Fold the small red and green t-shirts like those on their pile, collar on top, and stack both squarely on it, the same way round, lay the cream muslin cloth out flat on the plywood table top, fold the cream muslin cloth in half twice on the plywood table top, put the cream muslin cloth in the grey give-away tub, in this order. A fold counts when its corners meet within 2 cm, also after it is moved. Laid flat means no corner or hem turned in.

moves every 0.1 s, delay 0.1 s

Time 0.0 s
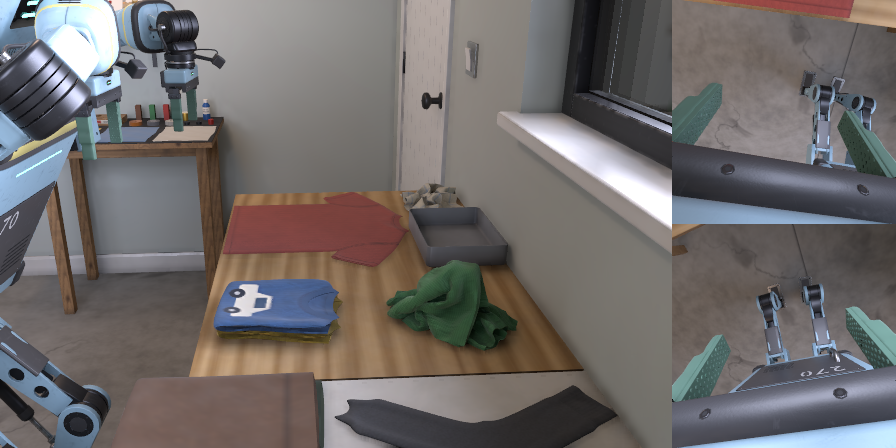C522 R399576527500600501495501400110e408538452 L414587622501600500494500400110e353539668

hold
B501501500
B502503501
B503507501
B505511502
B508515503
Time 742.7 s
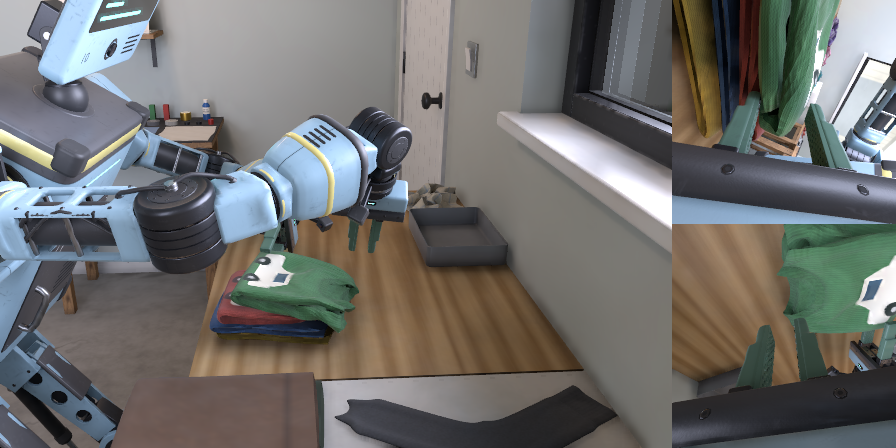C522 R512610495491593536401490503020e455575432 L468634532481534408494406466040e424620637

L499500497
hold
hold
L500500500500500500492
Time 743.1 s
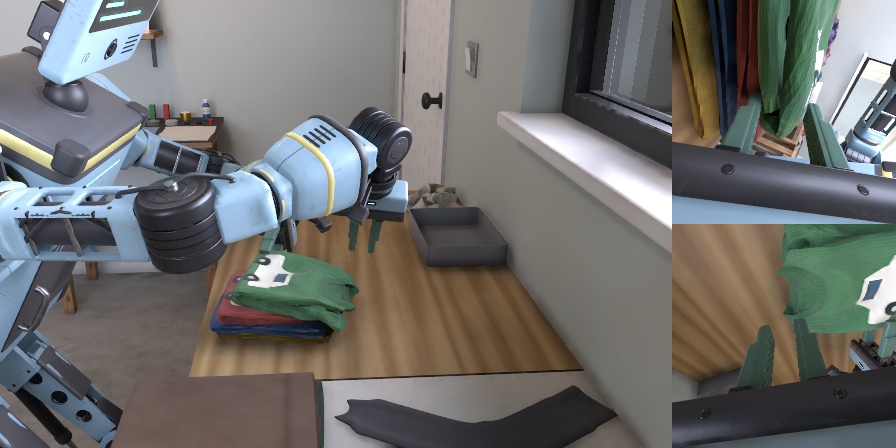C522 R512610495491593536401490502020e455575432 L467634531481534408494406466040e424620637

L500501500
hold
hold
L500500500500500500494
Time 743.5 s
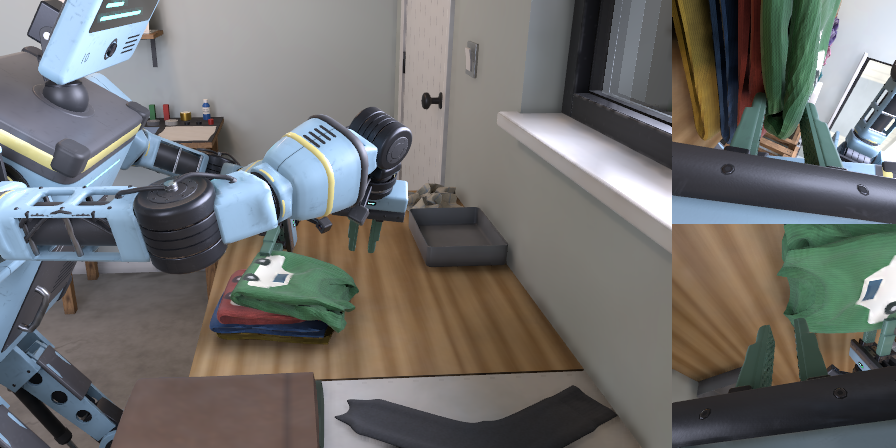C522 R512610495491593536401490502020e455575432 L467634531481534408494406466032e424620637

L500501500
L500501500500500500493
L500502501
L500502501500500500493
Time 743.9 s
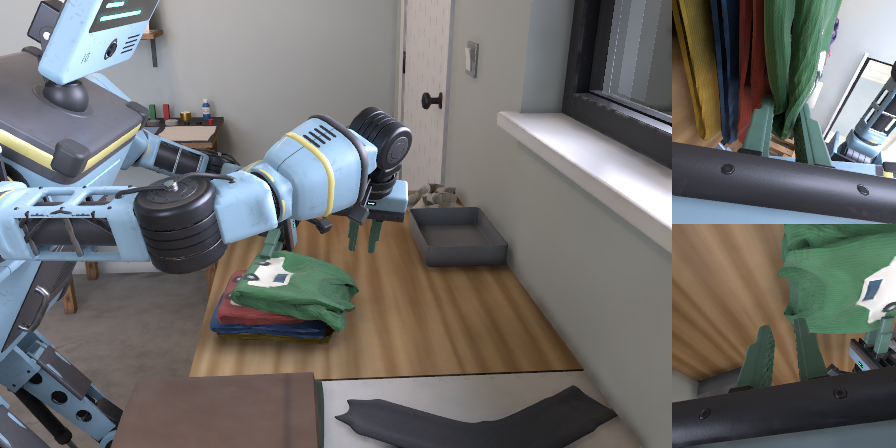C522 R512610495491593536401490503020e455575432 L467635531481534408494406466019e424620637

L500502501
L500502501500500500495
L500503501
L501503502
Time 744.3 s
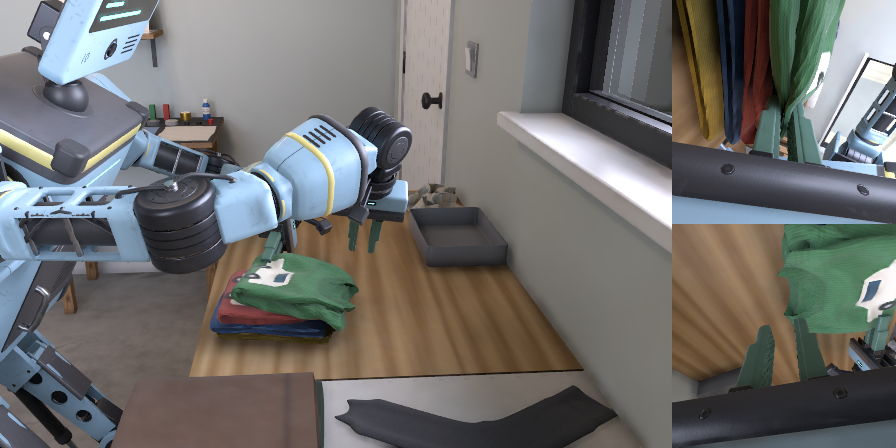C522 R512610495491593536401490503020e455575432 L467636532481534408494406466008e423621637

L501503502
L500503502
L500502502
hold
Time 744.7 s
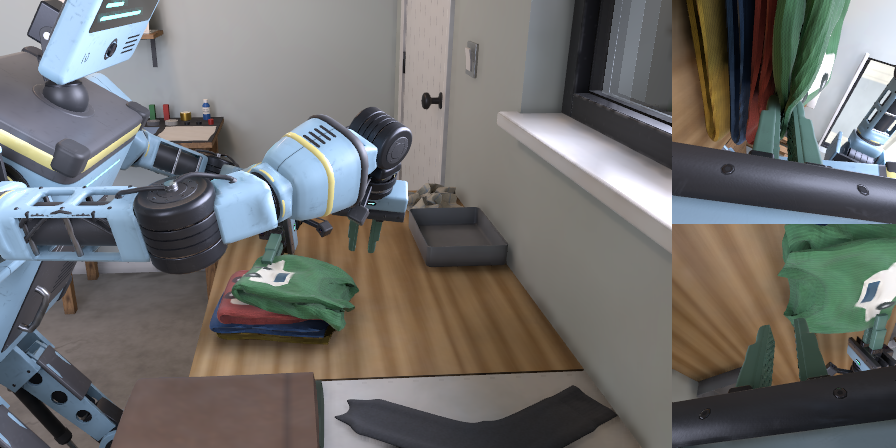C522 R512610495491593536401490502020e455575432 L468637533481534408494406466008e423621637

hold
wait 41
L500497500
L499494500500499500500
L498493500
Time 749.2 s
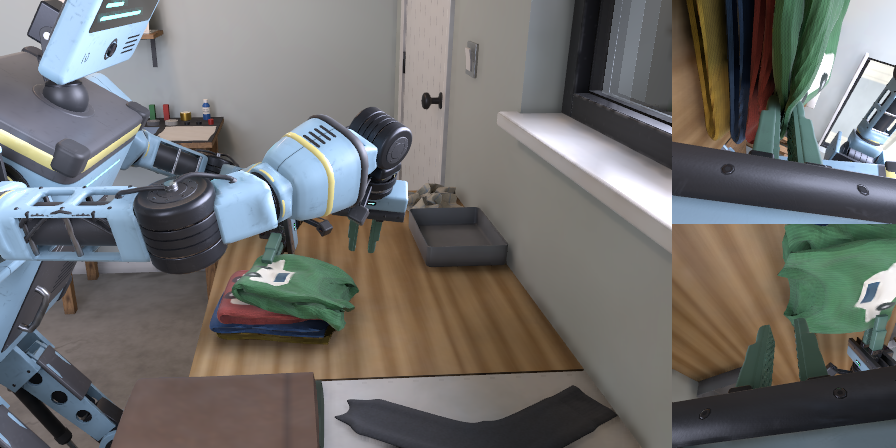C522 R512610495491593536401490503020e455575432 L467635533482534408494406466008e423620637

L498494500500499500500
L497495500500499500500
L497496500500498500500
L496497500500498500500
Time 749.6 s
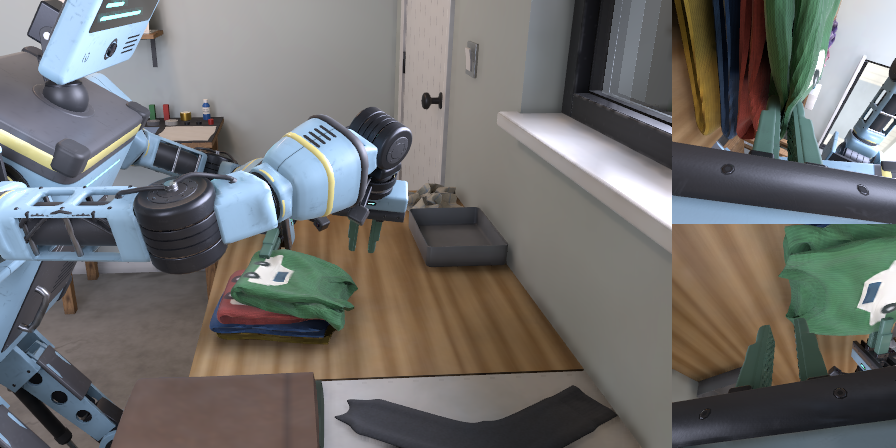C522 R512610495491593536401490502020e455575432 L466633533484534407495406466008e422619639

L494498499500498500500
L493498498500498500500
L493498498500498500500
L493499498500498500500
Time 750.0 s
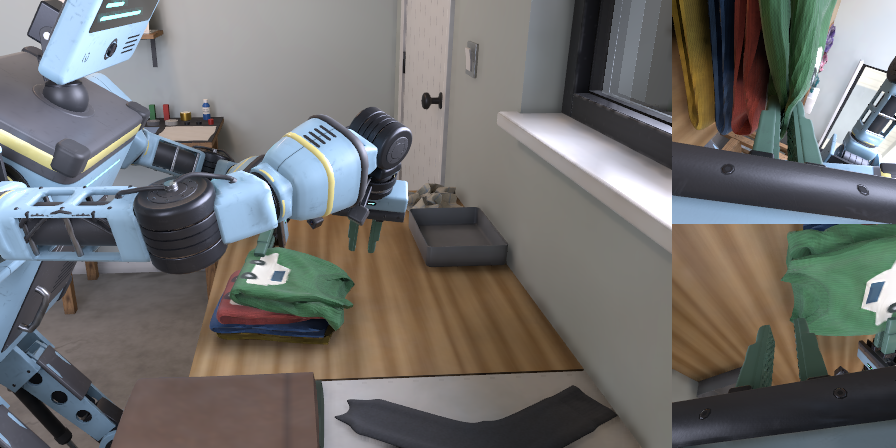C522 R512610495491593536401490502020e455575432 L464632532487534407496406466008e420619641

L492500498500498500500
L492500498500498500500
L493500498
L496500499
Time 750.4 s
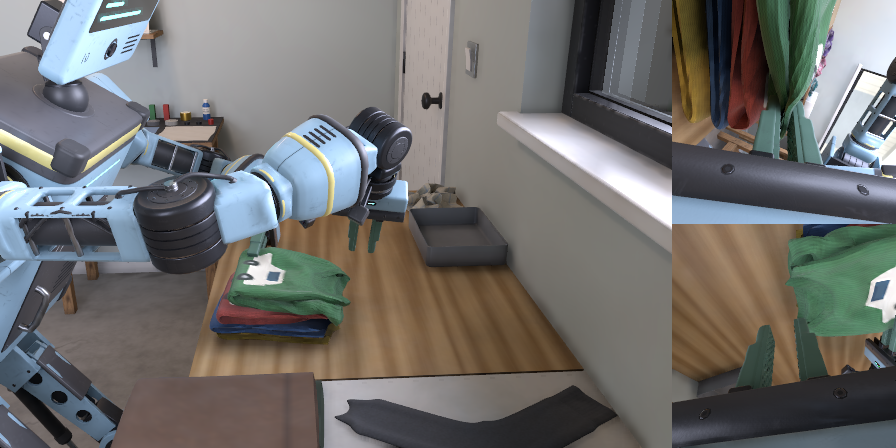C522 R512610495491593536401490502020e455575432 L460632531489534407496406466008e418618642

hold
hold
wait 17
L500500500500499500500
R498500498501497498500 L499500499
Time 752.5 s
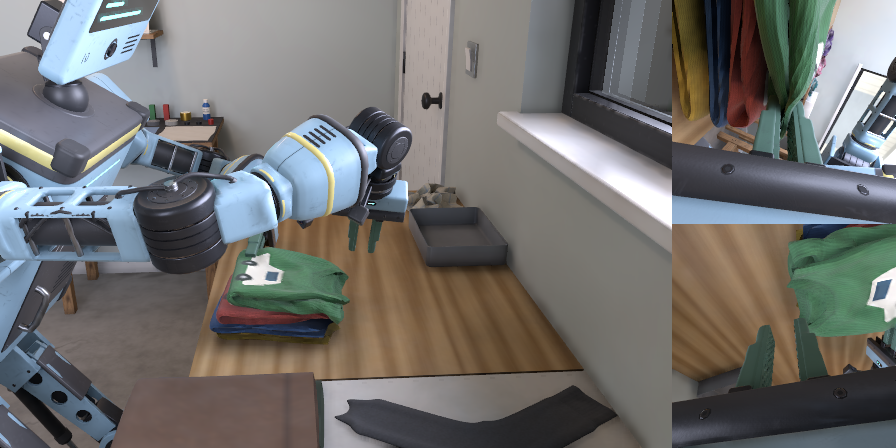C522 R512610495491593536401490502020e455575432 L460632531490534407496406466008e418618642

R496500495502495497504 L498500498500498500500
R495500493503494496500 L498500497500498500500
R494500493504493496500 L498500497500498500500e500496503
R494500493504492496500 L498500497500497500500
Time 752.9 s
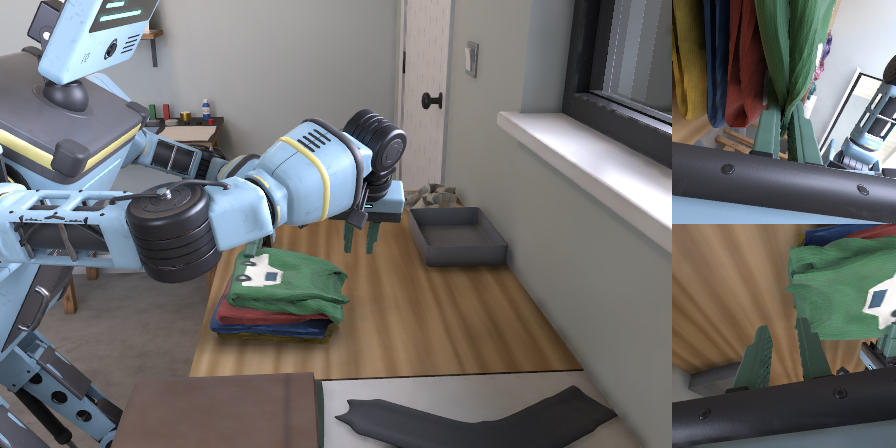C522 R510610492493592539400495493024e453576427 L459632530492534406497406466008e418618643

R494501493504492496505 L497499497500497500500
R494500493504492495500 L497499496500497500500
R493501492504492495503 L497500496500497500500
R492501492504491495500 L497500496500497500500
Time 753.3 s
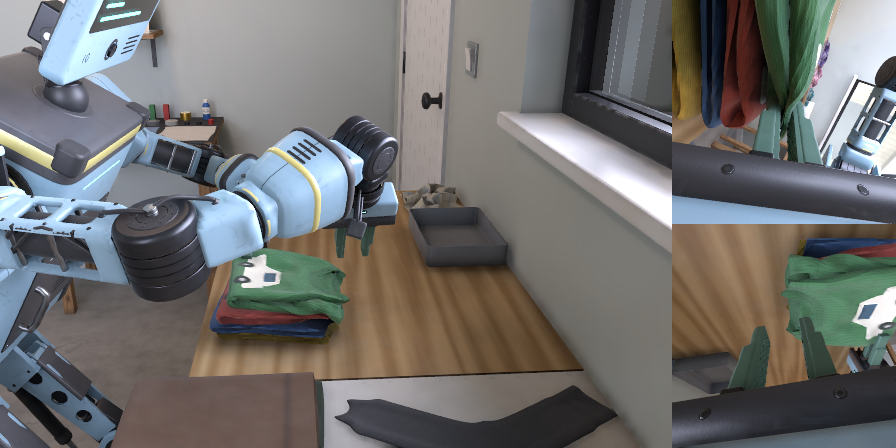C522 R507610489495590544402503481032e450579420 L458632528497534406499406466008e417617644

R492501492504490495503 L498501497500497500500
R492501492505490494500e492505484 L498500497500497500500
R491502493505490494503e491504483 L497500496500497500500
R490502493505490494500 L497500496500497500500
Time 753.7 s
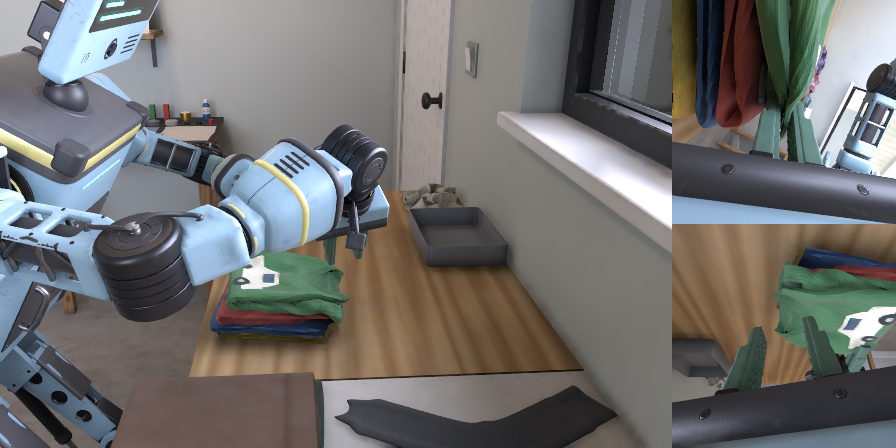C522 R504611486496587549406514467038e447581413 L457632527501534406500406466008e417616644

R490503493505490494504 L498500497500498500500
R490502493505489494500 L499500498500498500500
R490503494505489494503 L499500498500498500500
R489502495506489493500 L499500498
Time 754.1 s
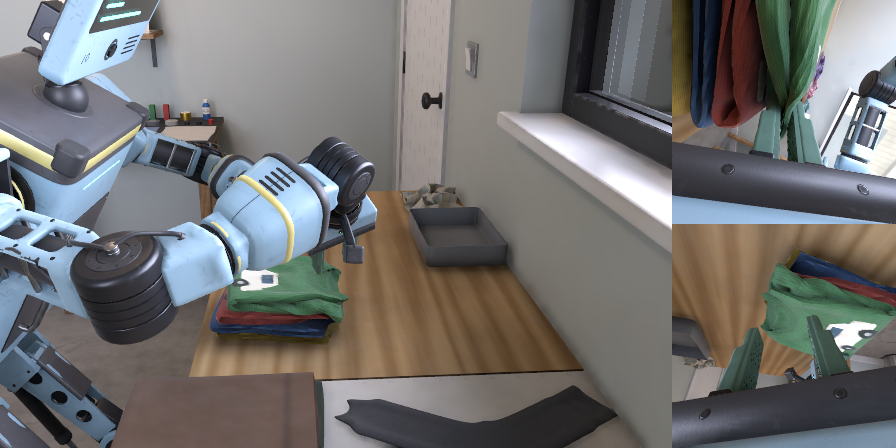C522 R499612483495584554415525454045e443585407 L456632526504534406501406466008e417616645

R488503496506488493504 L499500499
R488503496505488494500
R488503498505489494500
R488503499506490492500
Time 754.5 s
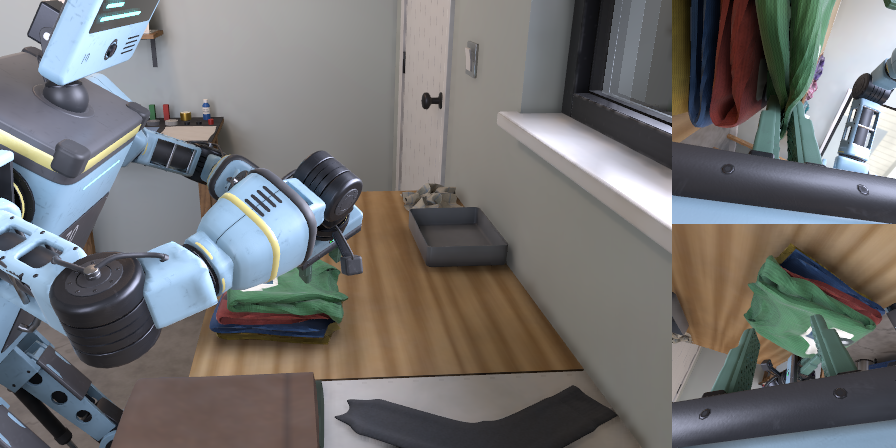C522 R494613482494580560427537443049e439589402 L456632526504534406501406466008e417616645

R488504499507490492504
R488504499507490491500 L500500500
R488505500507491491500
R487506500507491491500
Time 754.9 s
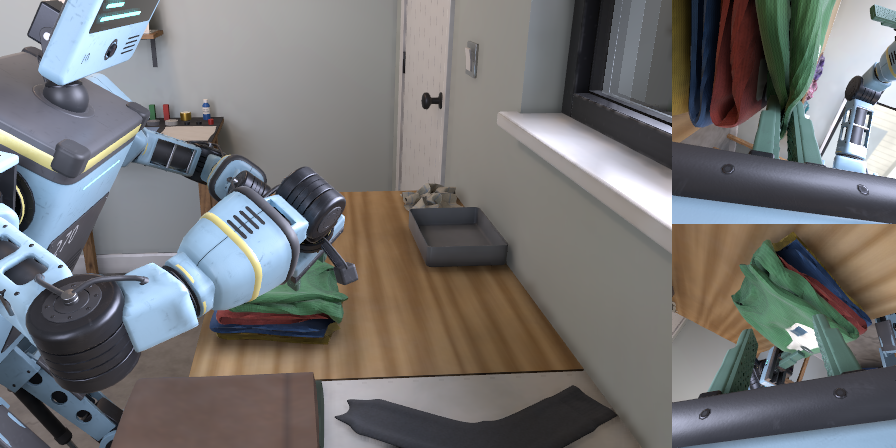C522 R489615482495574567442552438053e434593397 L456632526504534406501406466008e417616645

R487507500507491492503
R487507500507492492500
R487507500507492491500
R486508500507491491500
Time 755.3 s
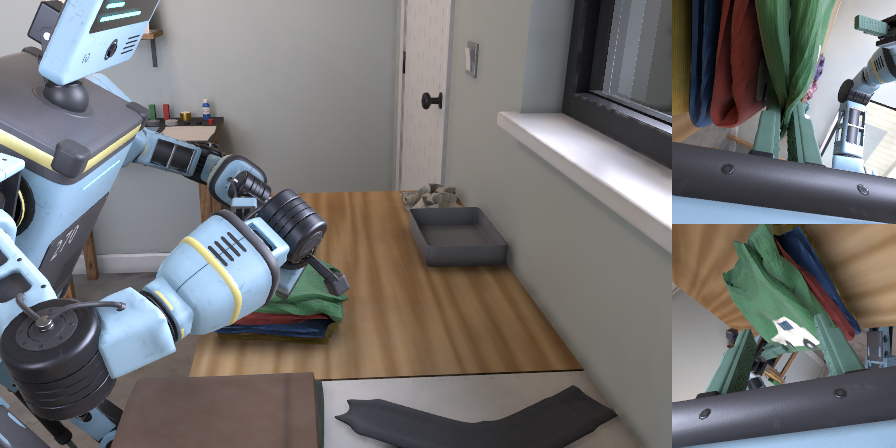C522 R482618482496567574460567438056e428598393 L456632526504534406501406466008e417616645

R486508501507491492503
R487509501507492493500
R487509500507493493500
R487509500506493492500
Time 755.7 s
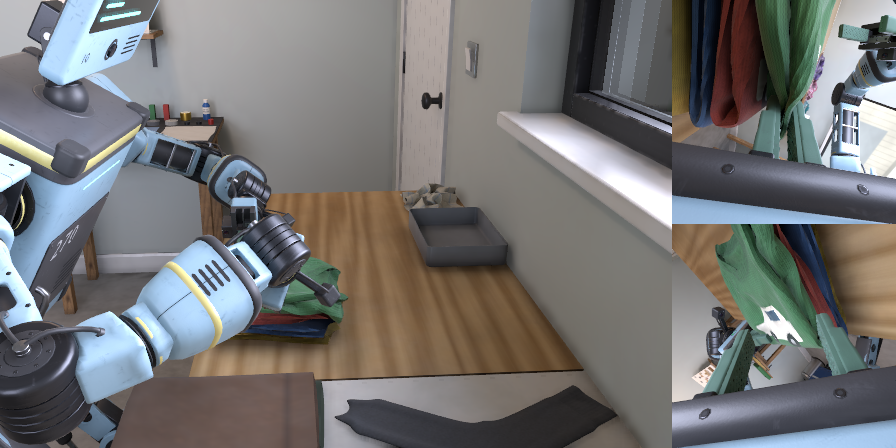C522 R477622482494560580474576440059e423603390 L456632526504534406501406466008e417616645

R487508501506493492500
R488509501506493493500e490505495
R488509501505493494504
R488509500505493494500
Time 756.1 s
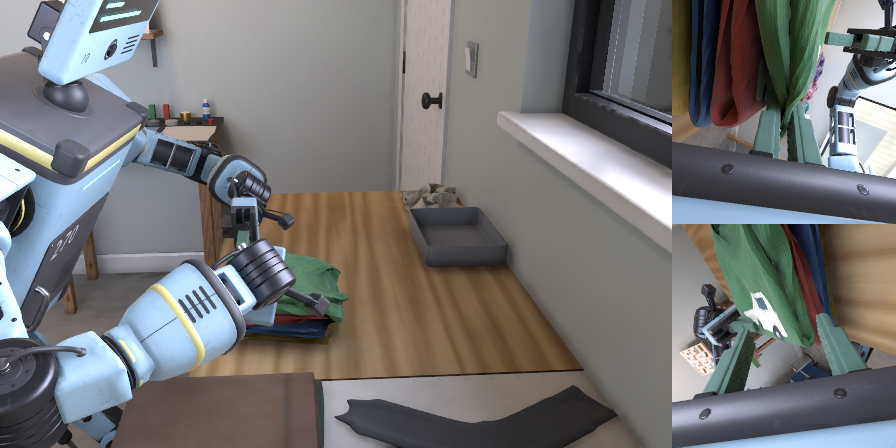C522 R472626482492555583489583445063e418606387 L456632526504534406501406466008e417616645

R488508501505494494500
R489508501505494494500
R490507501504495494500
R490507500504495495500
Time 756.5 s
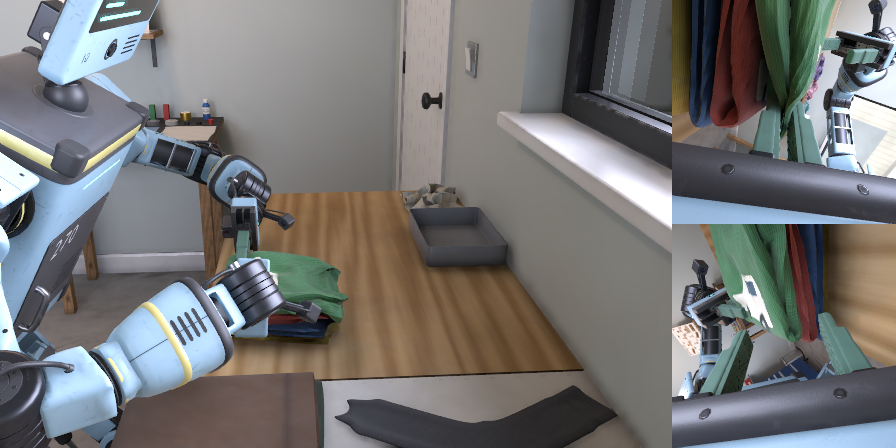C522 R466629483489549586502587451063e414609386 L456632526504534406501406466008e417616645

R491506500504495496500
R495504501502497497500
hold
R500500500500500500500
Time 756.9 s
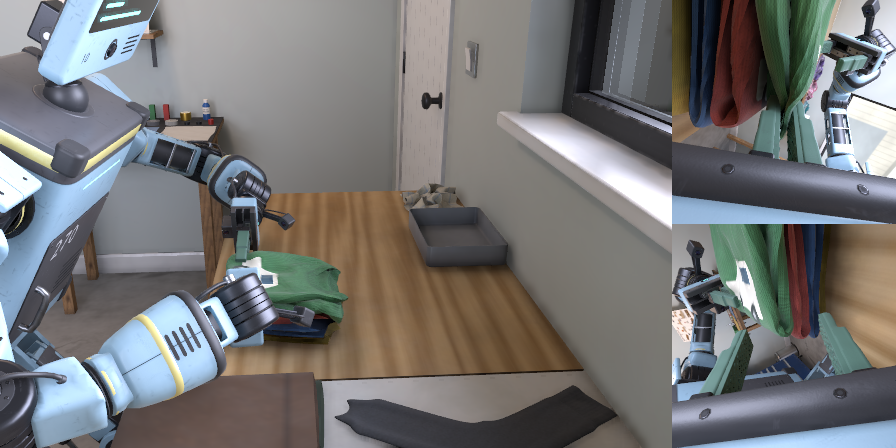C522 R465631483487547587507588453063e413611386 L456632526504534406501406466008e417616645

hold
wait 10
R499500501
R498501503501500500500
R497502504
